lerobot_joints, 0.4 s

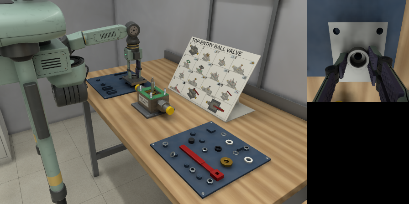R joints -87 100 80 100 78 98 -105, 635 293 58, 0 0 -100, 100 0 0, 36. Torso joints 587. Base. Camera 73 -834 534, 46 76 -46, 85 -52 0
{"j1.pos": -86.6, "j2.pos": 100.4, "j3.pos": 80.1, "j4.pos": 99.8, "j5.pos": 78.1, "j6.pos": 97.9, "j7.pos": -104.9, "grip.pos": 30, "t1.pos": 587.4, "forward.pos": 0.0, "left.pos": 0.0, "turn_left.pos": 0.0}

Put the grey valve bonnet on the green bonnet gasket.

{"j1.pos": -85.8, "j2.pos": 105.4, "j3.pos": 74.6, "j4.pos": 101.6, "j5.pos": 71.9, "j6.pos": 101.2, "j7.pos": -109.6, "grip.pos": 0, "t1.pos": 588.1, "forward.pos": -0.3, "left.pos": 0.2, "turn_left.pos": 0.0}
